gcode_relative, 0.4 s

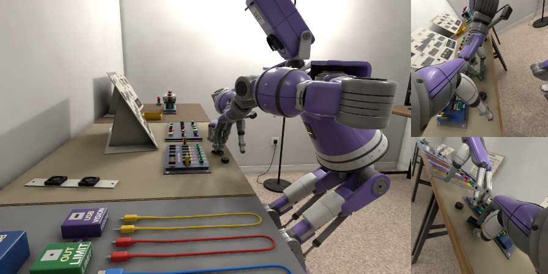R 412 48 19, 23 33 -92, 66 64 39, 2, tips 15 33 123, 16 57 124, 7 45 63, -10 43 56. L 377 139 63, 0 0 -100, -36 93 0, 96, tips 15 12 123, 21 -106 124, 4 -106 125, -13 -107 122. Base. Camera 565 965 317, -11 -96 -26, -99 12 1

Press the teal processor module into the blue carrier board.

T1 G91 G1 X0.0 Y0.0 Z0.0 A0.0 B0.0 C0.0 S4.7
T2 G91 G1 X3.4 Y-9.1 Z-18.8
